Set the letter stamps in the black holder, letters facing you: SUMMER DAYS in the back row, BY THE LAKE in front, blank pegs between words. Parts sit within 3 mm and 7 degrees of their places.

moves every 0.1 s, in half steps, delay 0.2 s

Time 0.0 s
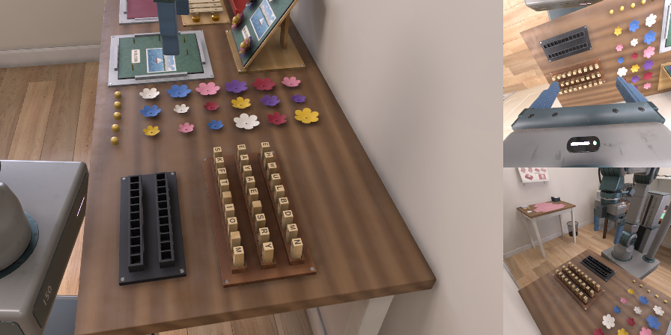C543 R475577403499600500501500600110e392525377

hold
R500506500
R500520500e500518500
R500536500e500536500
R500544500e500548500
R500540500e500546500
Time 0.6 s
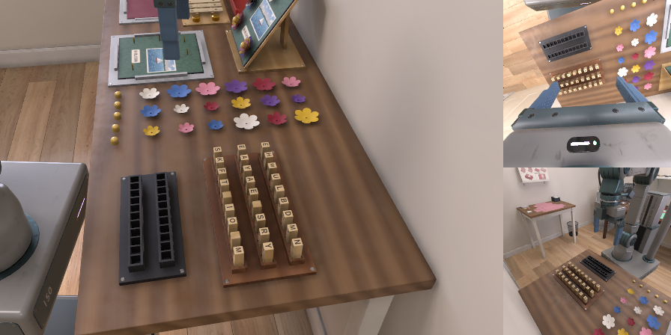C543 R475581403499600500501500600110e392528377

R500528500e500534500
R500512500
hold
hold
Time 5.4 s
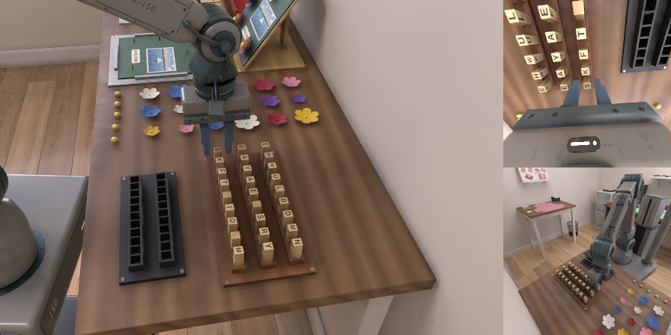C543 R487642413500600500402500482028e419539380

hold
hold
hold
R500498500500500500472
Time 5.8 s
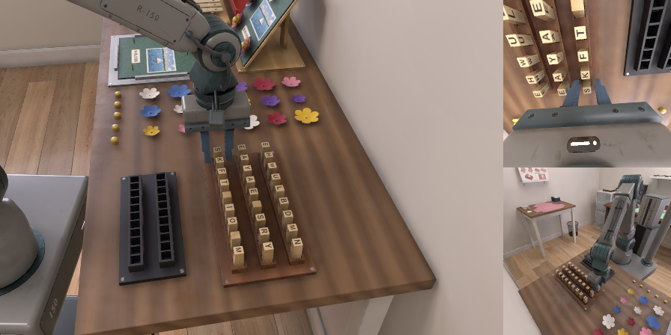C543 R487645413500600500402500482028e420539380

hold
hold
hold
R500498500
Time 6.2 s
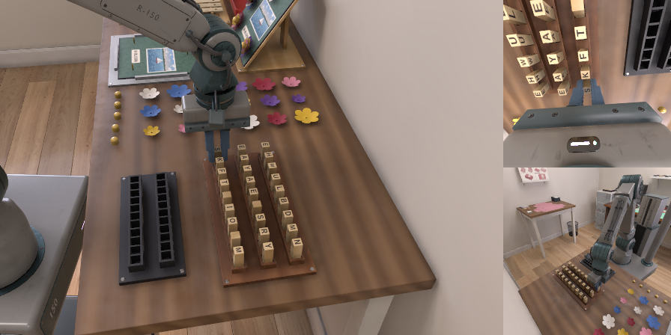C543 R487645413500600500402500482013e420539380

R500488500
R500474500
R498452498
R493440496
R476438487
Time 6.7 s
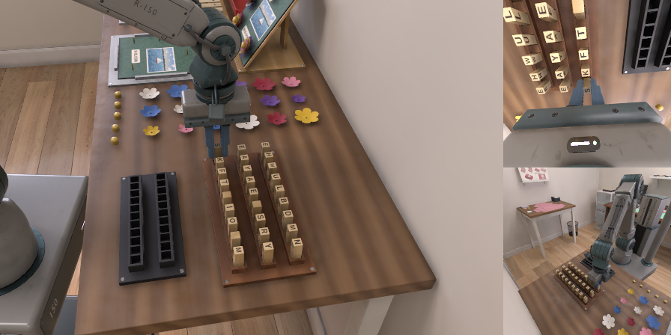C543 R487640413500600500402500482013e417539379

R455450479
R431466466
R415480458
R411496455
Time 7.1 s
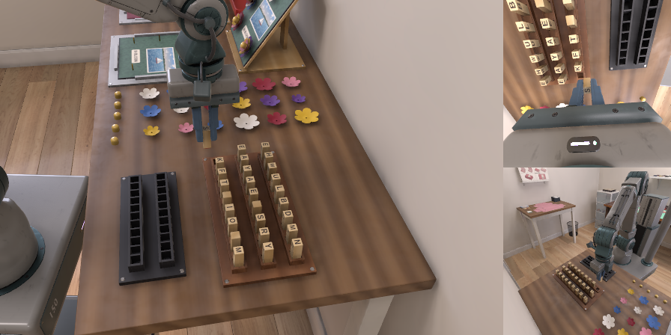C543 R479629410501600500402501482013e404536378

R420508461
R448524475
R472534486
R491542496
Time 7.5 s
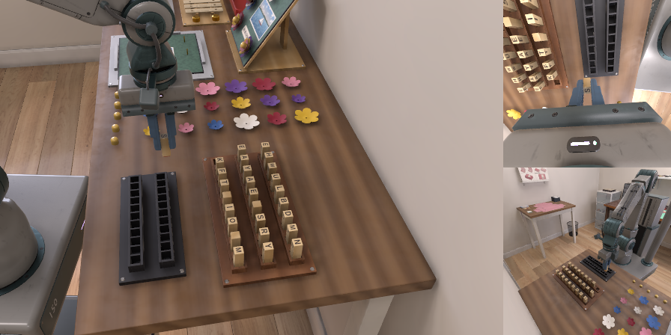C543 R463631402501600500402501482013e387535377

R498540498
R500532500
R500522500
hold
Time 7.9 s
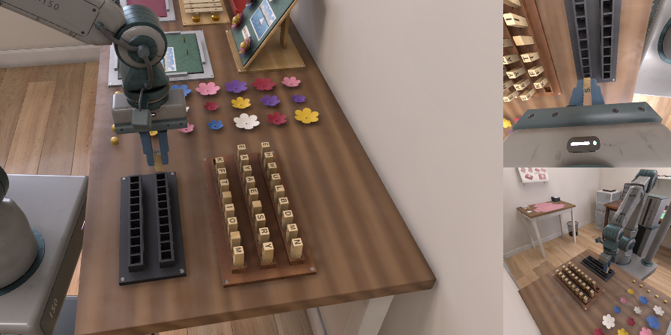C543 R462638401500600500402500482013e390535377

R502504500
hold
hold
hold
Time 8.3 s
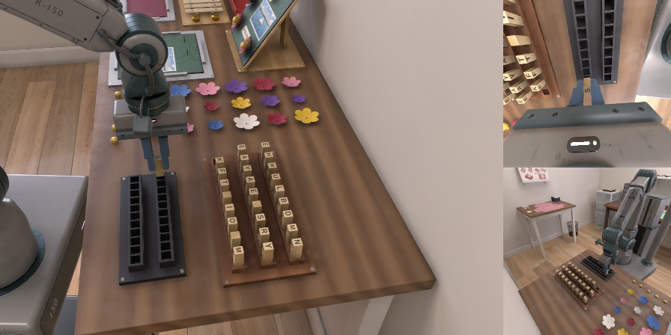C543 R462640402500600500402500482013e391535377

R500502500
R500506500
R500512500
R500516500
R500518500
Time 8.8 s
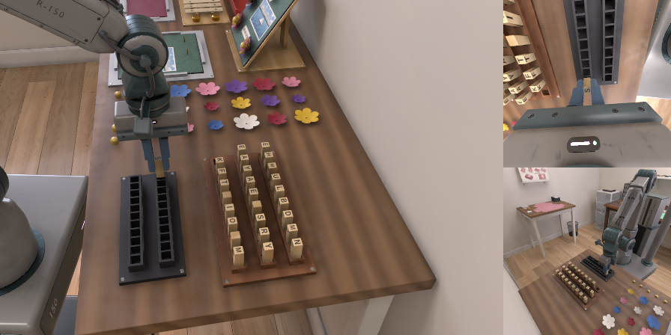C543 R462641402500600500402500482013e392535377

R500518500
R500516500
R500512500
R500506500
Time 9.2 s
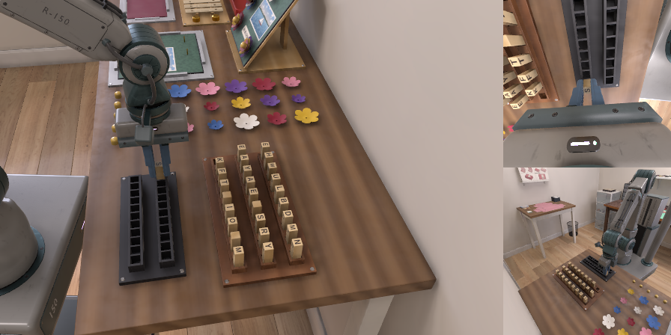C543 R462645402500600500402500482013e394535377

hold
hold
R500504500500500500515
hold
hold
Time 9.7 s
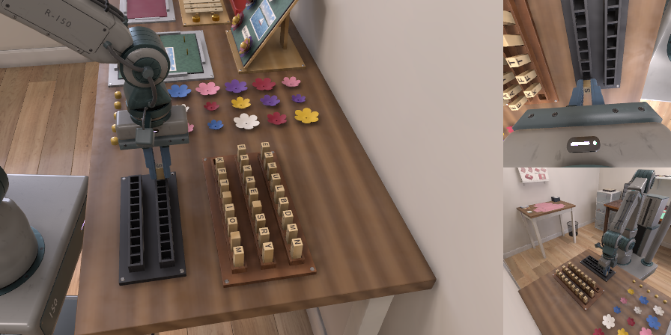C543 R462645402500600500402500482014e394535377

hold
R500488500
R500470500
R506452499
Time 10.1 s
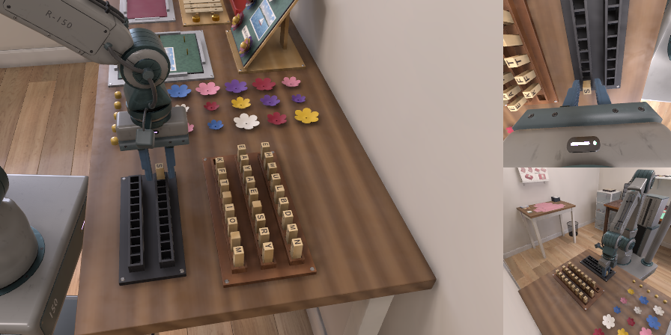C543 R462644402500600500402500482028e394535377

R521444498
R544454495
R571470492
R591486492
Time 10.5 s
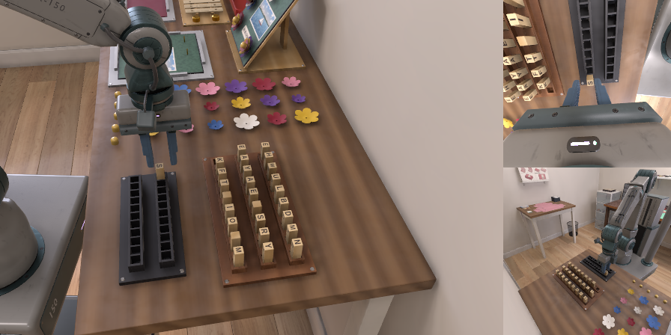C543 R466635401501600500402501482028e392535377

R600496490
R598500489
R598500489
R600500492
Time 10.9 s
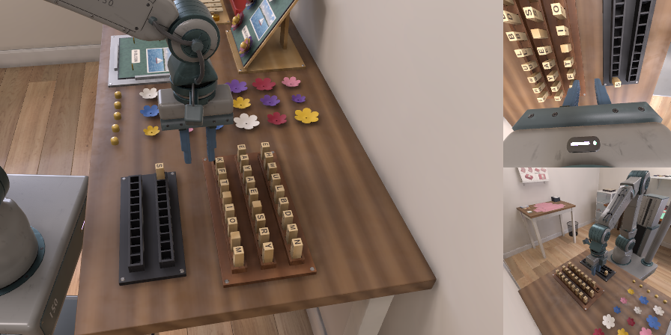C543 R485633399500600500402500482028e409537377

R598500491
R591502492
R579506492
R560518494
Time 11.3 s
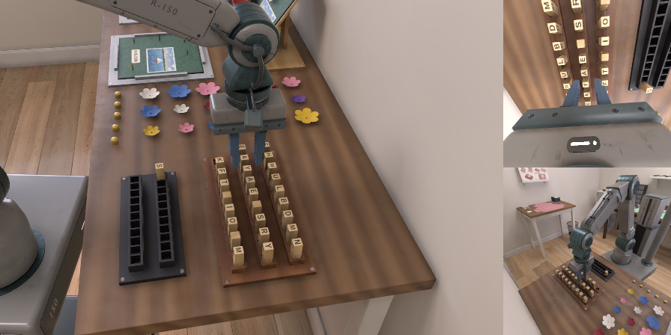C543 R505633397500600500402500482028e426541376

R533534497
R515544499
R504546501
R500538500
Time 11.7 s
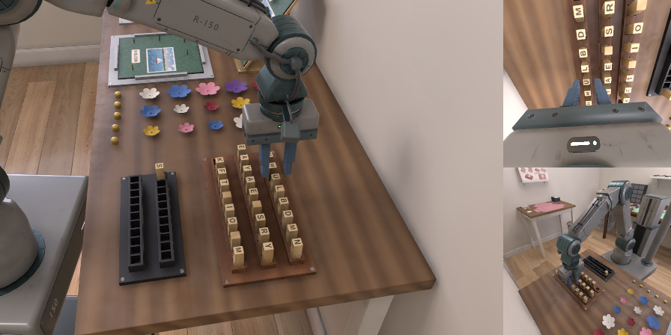C543 R513639396500600500402500482028e435545376

R498524500
R500510500
hold
R500500500
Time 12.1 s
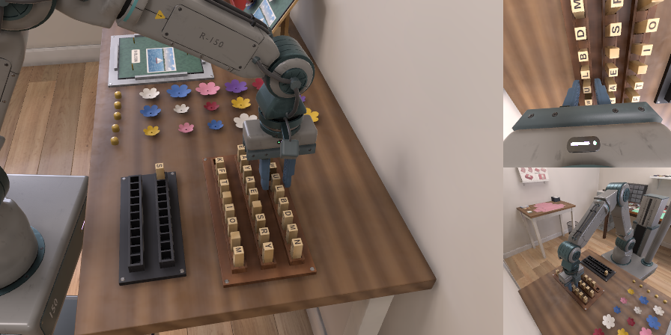C543 R513645396500600500402500482028e437546376

hold
hold
R500500500500500500472
hold
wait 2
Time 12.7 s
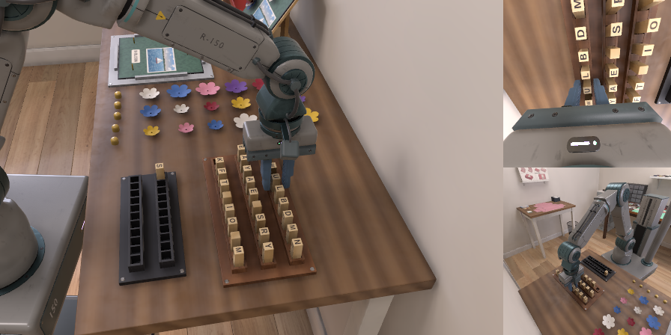C543 R513645396500600500402500482013e437546376

R500492500
R498480500
R498462500
R498444500
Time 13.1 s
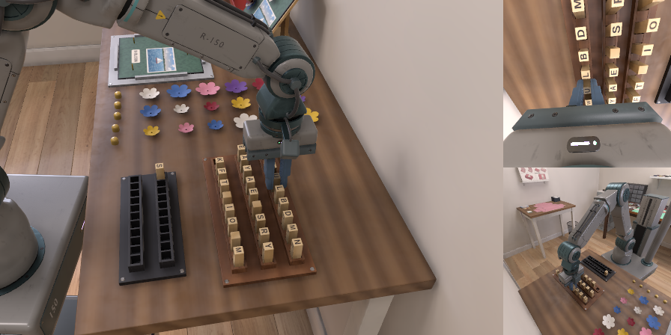C543 R513643396500600500402500482013e436546376

R484438501
R461442500
R434458501
R412474501
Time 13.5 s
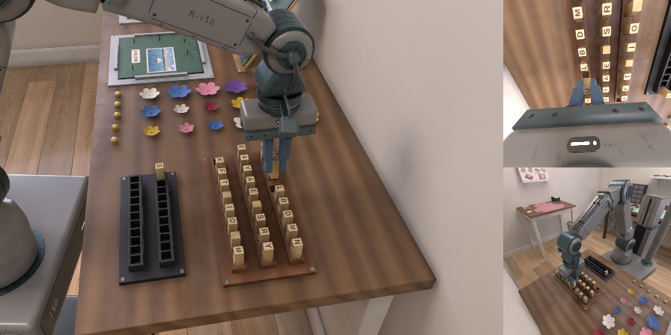C543 R510632396501600500402501482013e429543376

R396488501
R390494500
R390498500
R390500500
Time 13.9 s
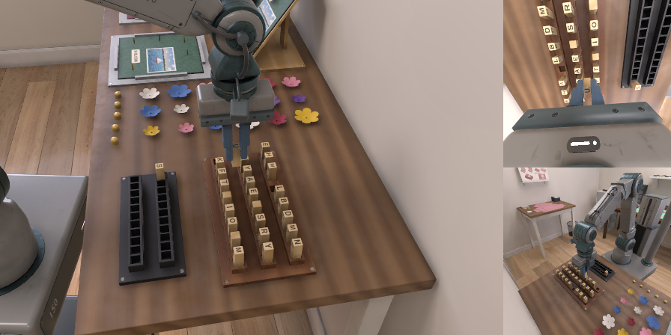C543 R490628397501600500402501482013e411537376

R394504501
R404508501
R426516501
R455528501
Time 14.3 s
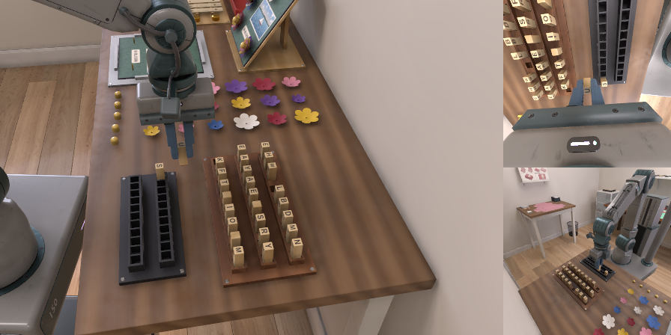C543 R469629397501600500402501482013e390535377

R482540500
R496546499
R500544500
R500538500
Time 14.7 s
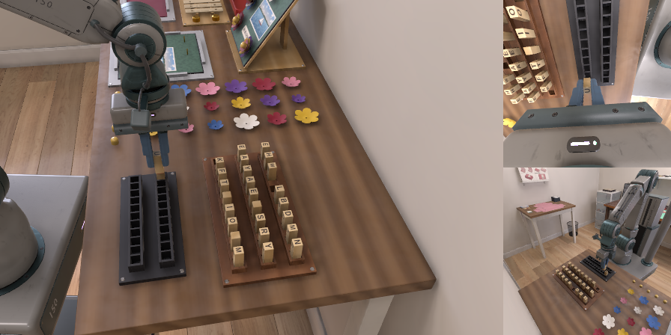C543 R463636397500600500402500482013e388535377

R500530500
R500524500
R500520500
R500516500
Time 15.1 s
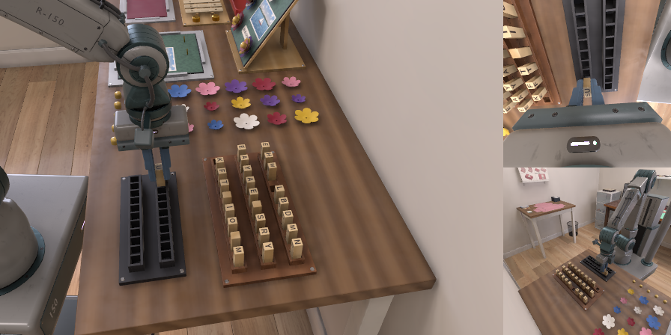C543 R463643397500600500402500482013e392535377

R500510500
R500504500
R500504500
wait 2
R500504500500500500515
hold
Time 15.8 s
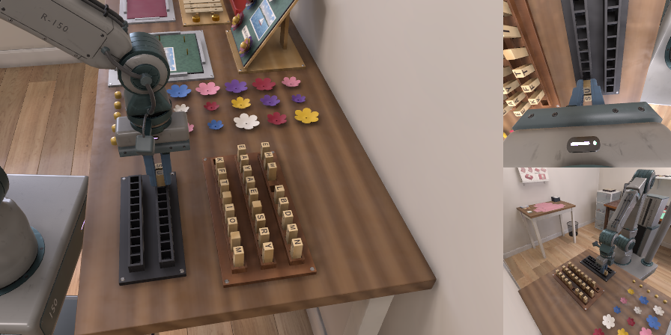C543 R463645397500600500402500482013e394535377

hold
hold
R500488500
R500470500
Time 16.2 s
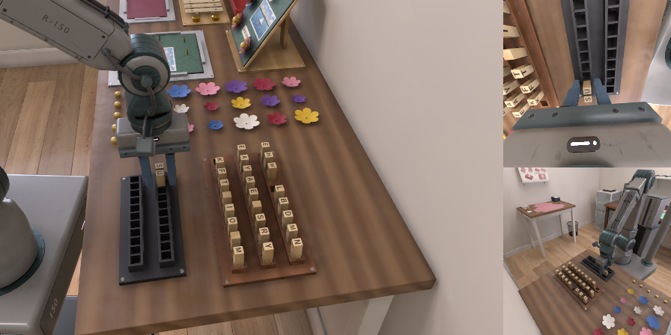C543 R463645397500600500402500482028e394535377

R507452495
R518446489
R541454480
R566470466
